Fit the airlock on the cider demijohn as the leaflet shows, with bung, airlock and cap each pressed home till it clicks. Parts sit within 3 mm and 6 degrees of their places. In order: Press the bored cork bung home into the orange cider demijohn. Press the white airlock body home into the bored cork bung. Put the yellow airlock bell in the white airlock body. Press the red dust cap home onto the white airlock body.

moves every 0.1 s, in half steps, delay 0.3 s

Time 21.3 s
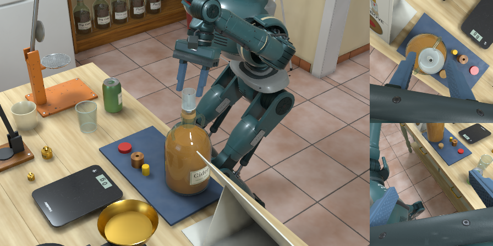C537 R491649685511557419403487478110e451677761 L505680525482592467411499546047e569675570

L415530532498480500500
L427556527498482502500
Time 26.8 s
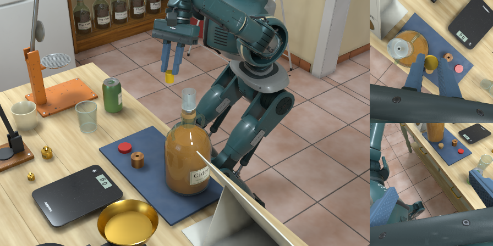C537 R491649685511557419403487478110e451677761 L494671532483592465410500544022e554666577

Le510500499
hold
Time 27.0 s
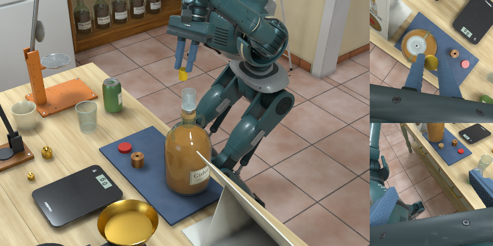C537 R491649685511557419403487478110e451677761 L502669532481592467413500549022e562667575

hold
L500502480
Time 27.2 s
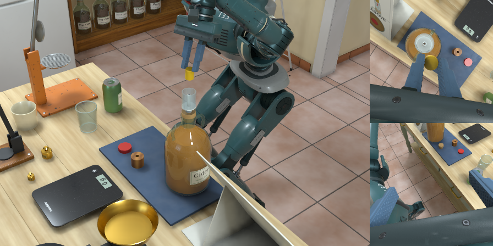C537 R491649685511557419403487478110e451677761 L505669532480592467414500551022e567667574

L498506462
L498512462
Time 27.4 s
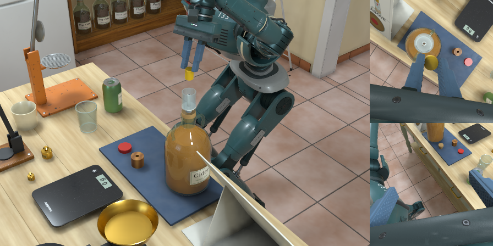C537 R491649685511557419403487478110e451677761 L505669532480592467414500551022e567666574

L499516470
L498522484
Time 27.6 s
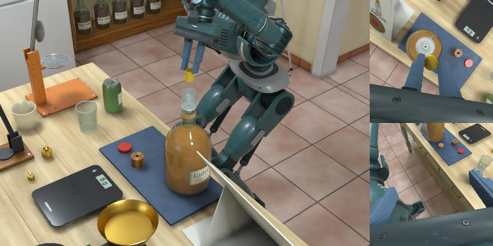C537 R491649685511557419403487478110e451677761 L505669529480592467414500551022e566666574

L499528494
L500528498
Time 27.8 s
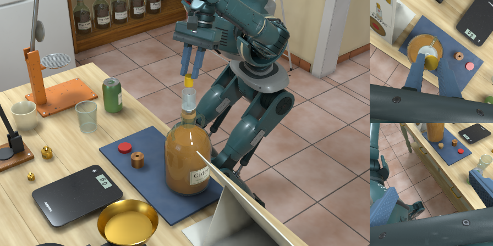C537 R491649685511557419403487478110e451677761 L504671525480592467414500551021e564666575

L500526500
L500520502
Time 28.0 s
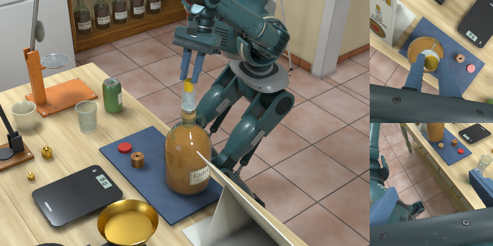C537 R491649685511557419403487478110e451677761 L504673524480592467414500551021e565668574

L500514500
hold
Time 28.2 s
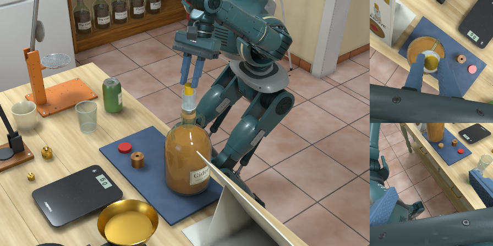C537 R491649685511557419403487478110e451677761 L504676524480592467414500550021e566670573

hold
hold
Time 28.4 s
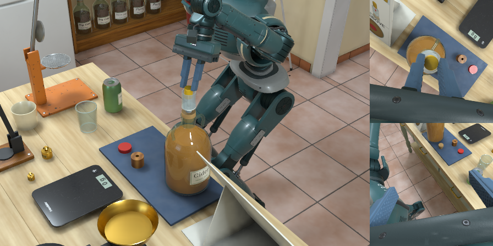C537 R491649685511557419403487478110e451677761 L504678524480592467414500550021e568671572

L500500500500500500510
L500500500500500500509
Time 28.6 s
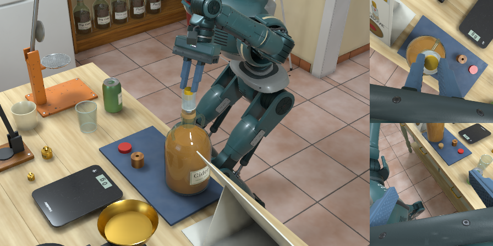C537 R491649685511557419403487478110e451677761 L504679524480592467414500550022e568672571

hold
hold
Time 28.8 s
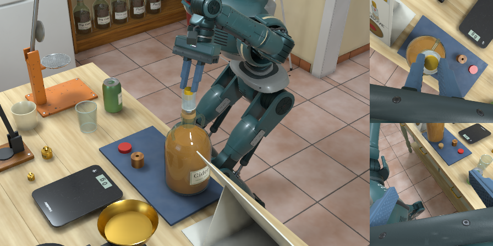C537 R491649685511557419403487478110e451677761 L504679524480592467414500550022e568672571

hold
hold
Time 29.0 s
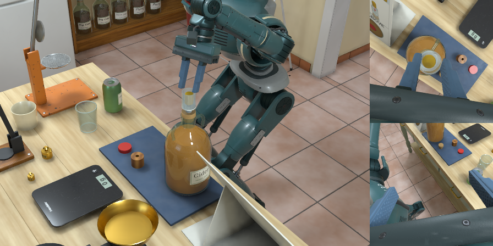C537 R491649685511557419403487478110e451677761 L504679524480592467414500550031e568672571

L488480519500506500535
L475462541500510500500
L448478558500512500500
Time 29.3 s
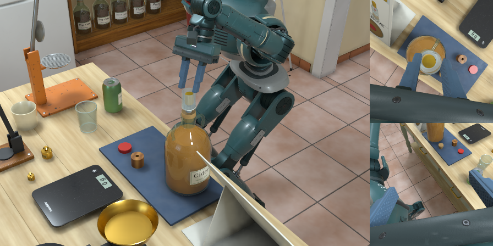C537 R491649685511557419403487478110e451677761 L504679524480592467414500550031e568672571

L429508565500512498500
L421532565500514498500
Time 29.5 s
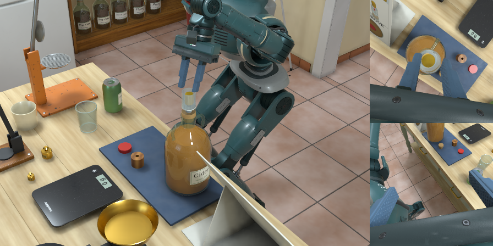C537 R491649685511557419403487478110e451677761 L503677525480592468415499552035e567671572

L423546565500514500500
L430560558500514502500
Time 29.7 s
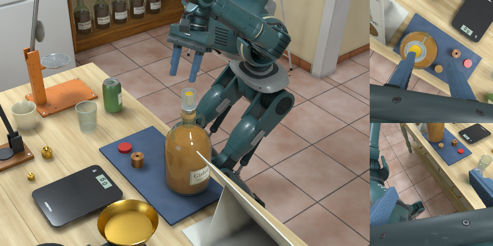C537 R491649685511557418403487478110e451677761 L498674532478592468417499556053e564669573

L435572552502514502500e485520494
L443584547502514500500
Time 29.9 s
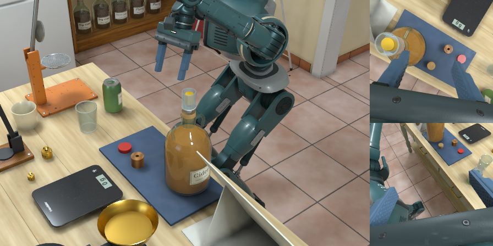C537 R491649685511557419403487478110e451677761 L489677539478592469420501560066e561669574

L450586542500514500500
L456594537500514500500
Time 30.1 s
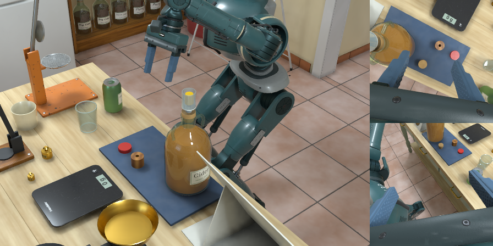C537 R491649685511557419403487478110e451677761 L482684546476592470423500564066e558672573

L461596533500514500500
L465602530500514500500
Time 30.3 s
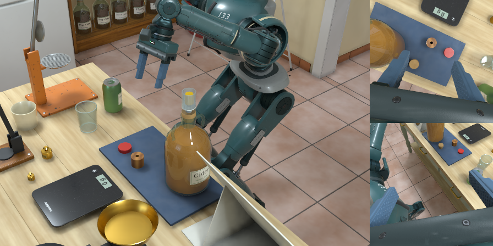C537 R491649685511557419403487478110e451677761 L475693551474593472427500568066e557674572

L469602526502514500500
L472604523502514500500e493532493
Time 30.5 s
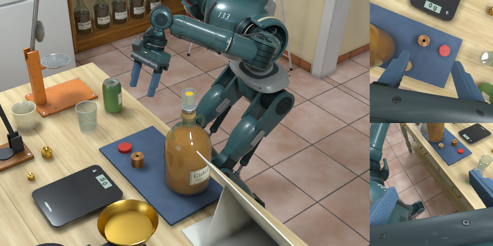C537 R491649685511557419403487478110e451677761 L471700555473592473429500571066e555678571

L476602521500514502500
L480590518500512502500
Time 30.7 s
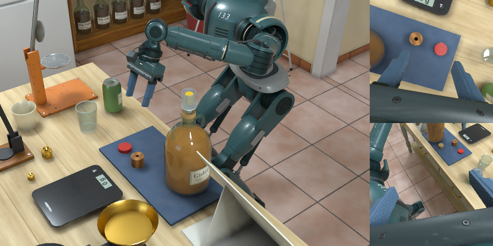C537 R491649685511557419403487478110e451677761 L467711558472593474433501574066e554682570

L487570512500510500500
L493540507
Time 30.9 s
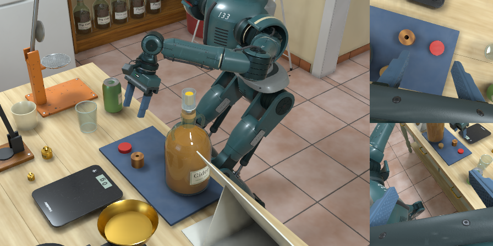C537 R491649685511557419403487478110e451677761 L463726562471593477438500579066e553686569

hold
L500500500
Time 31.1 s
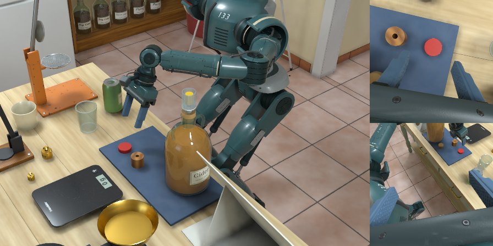C537 R491649685511557419403487478110e451677761 L462734563469593478441500581066e552690568

hold
L500504498500500500490
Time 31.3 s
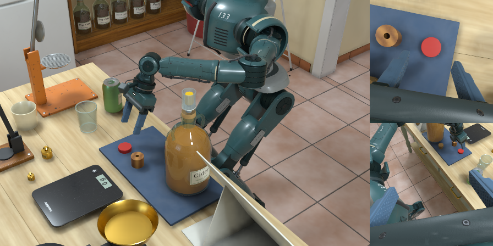C537 R491649685511557419403487478110e451677761 L460741564469593479444500583066e552692568

L493524495
L485548490
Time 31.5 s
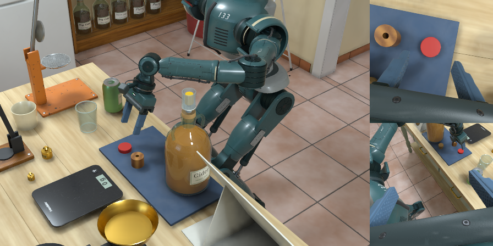C537 R491649685511557419403487478110e451677761 L460741565469593479444500583066e552692568

L481562488
L483564488
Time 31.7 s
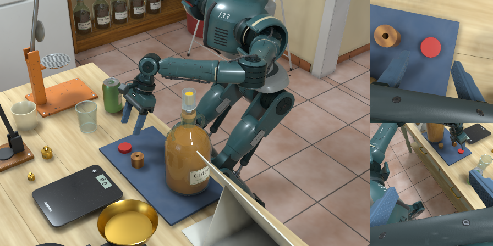C537 R491649685511557419403487478110e451677761 L460742564469593479444500583066e552692568

L487548489
L489534493
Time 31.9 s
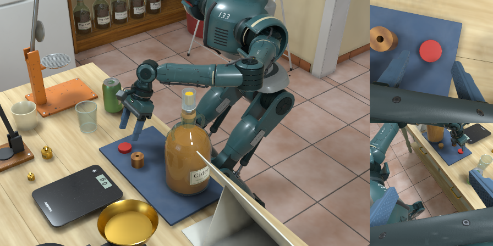C537 R491649685511557419403487478110e451677761 L458748563469593479444500583066e550694568

L494518497
L498506498
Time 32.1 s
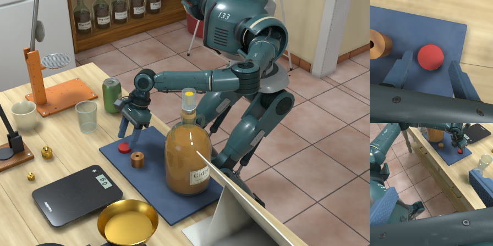C537 R491649685511557419403487478110e451677761 L456755562469593479444500583056e548697568

hold
L502500500500500500460
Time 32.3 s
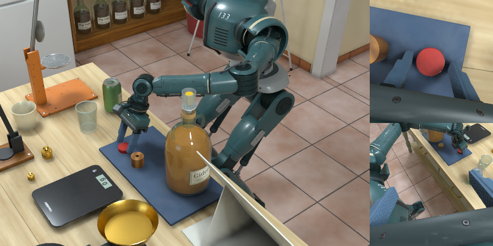C537 R491649685511557419403487478110e451677761 L455758561469593479444500583056e547699569

L500500500500500500460
L500500500500500500460
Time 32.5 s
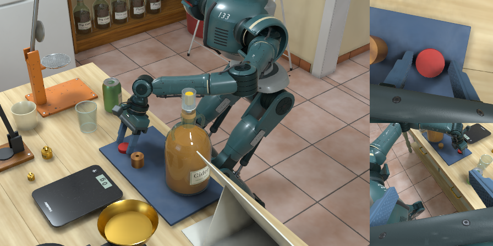C537 R491649685511557419403487478110e451677761 L455759561469593479444500583056e546699569

L500500500500500500460
L500500500500500500490
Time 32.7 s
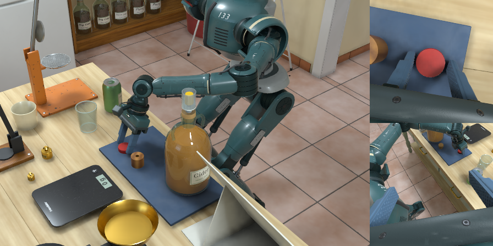C537 R491649685511557419403487478110e451677761 L455759561469593479444500583050e546699569

L500500500500500500490
L500500500500500500490
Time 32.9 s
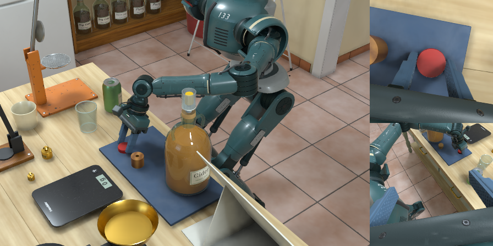C537 R491649685511557419403487478110e451677761 L455759561469593479444500583042e546699569

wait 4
L502464500500496500500
L504426498500492500500e504462504
L513406492500490500500
L523402487500488500500
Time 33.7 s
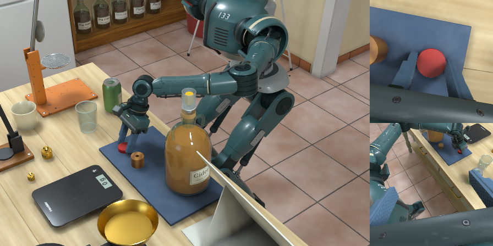C537 R491649685511557419403487478110e451677761 L455758561469593479443500582042e546699569

L530404482500486500500
L532402482500486500500
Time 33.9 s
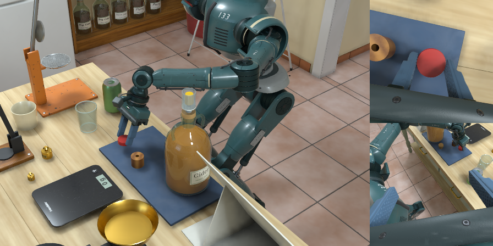C537 R491649685511557419403487478110e451677761 L456748561469593478441500580042e547695569

L534402482500488500500
L536402480500488500500
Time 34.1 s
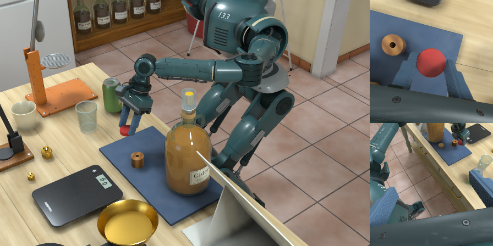C537 R491649685511557419403487478110e451677761 L459737559470592476437500578042e549691569

L540404477502486498500
L542406477500486498500
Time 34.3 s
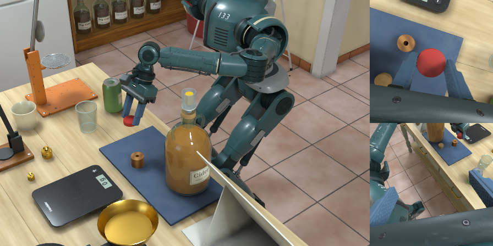C537 R491649685511557419403487478110e451677761 L461729557471592475434500575042e552687569

L546408477500488500500
L549408472500488500500
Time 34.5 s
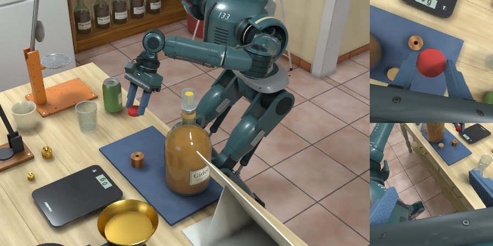C537 R491649685511557419403487478110e451677761 L467715554473592474430499571042e554684569

L553412470500488500500e519464510
L557418469500488500500e521464512
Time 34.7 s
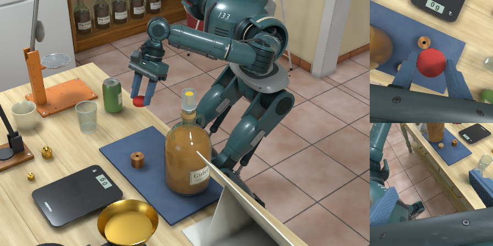C537 R491649685511557419403487478110e451677761 L471705552474593472426500567042e555680570

L565424466500486500500
L570430462500486498500
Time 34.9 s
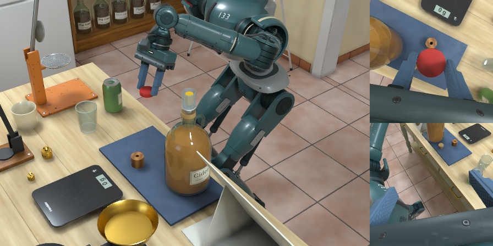C537 R491649685511557419403487478110e451677761 L477695549475593471423499564042e557677571

L574444459500488498500
L580454457500488500500
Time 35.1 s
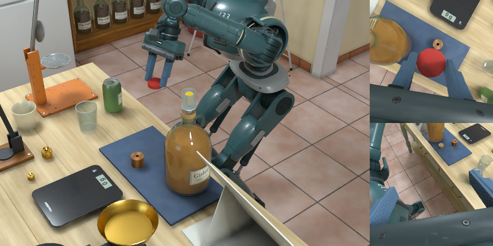C537 R491649685511557418403487478110e451677761 L484686545477593470420499560042e560673572

L570474462500490500500
L555488470498492500500
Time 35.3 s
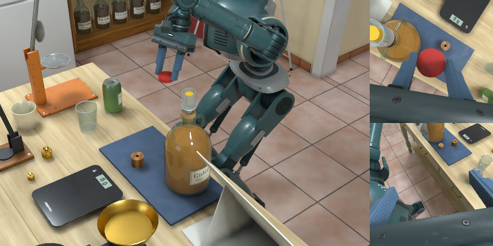C537 R491649685511557419403487478110e451677761 L491679541479593469417500556042e562670573

L528498483
L509498495
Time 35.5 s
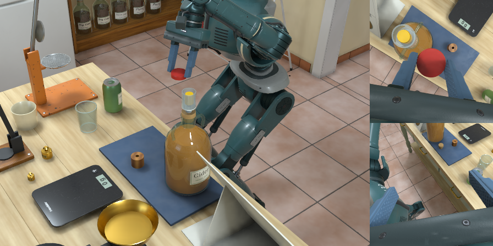C537 R491649685511557419403487478110e451677761 L500674536479593469415499553042e566669573

hold
hold
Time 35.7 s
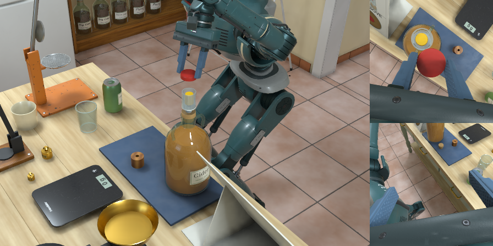C537 R491649685511557419403487478110e451677761 L505674533480592467414499551042e569670572

L497504478
L495506458
L495510458
